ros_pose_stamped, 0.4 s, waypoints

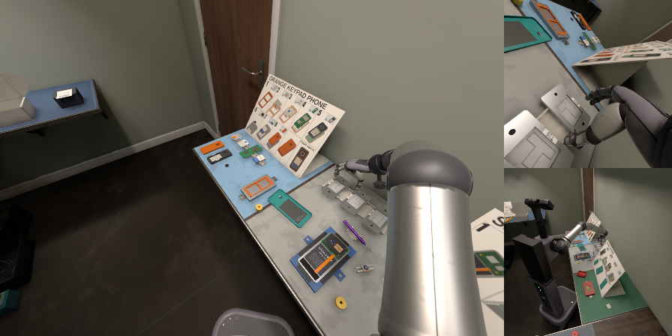R 602 -272 64, -1 0 -100, 69 73 0, 70, tips 13 -2 104, 20 81 105, 5 81 105, -8 34 55. Base. Camera 130 10 588, 67 11 -73, 15 -99 0
pose: {position: {x: 0.6017, y: -0.2717, z: 0.0642}, orientation: {x: -0.370, y: -0.929, z: -0.001, w: 0.004}}
gripper: {position: 0.0701}
thumb: {thumb_x: 0.0128, thumb_y: -0.0018, thumb_z: 0.1043}
index: {index_x: 0.0201, index_y: 0.0807, index_z: 0.1051}
middle: {middle_x: 0.0051, middle_y: 0.0810, middle_z: 0.1051}
ring: {ring_x: -0.0082, ring_y: 0.0337, ring_z: 0.0554}
base: {forward: 0.0000, left: 0.0000, turn_left: 0.000}

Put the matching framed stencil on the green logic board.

pose: {position: {x: 0.6084, y: -0.2527, z: 0.0191}, orientation: {x: -0.381, y: -0.925, z: 0.000, w: 0.002}}
gripper: {position: 0.0700}
thumb: {thumb_x: 0.0127, thumb_y: -0.0020, thumb_z: 0.1050}
index: {index_x: 0.0202, index_y: 0.0814, index_z: 0.1050}
middle: {middle_x: 0.0052, middle_y: 0.0811, middle_z: 0.1051}
ring: {ring_x: -0.0082, ring_y: 0.0337, ring_z: 0.0562}
base: {forward: 0.0001, left: 0.0001, turn_left: 0.001}
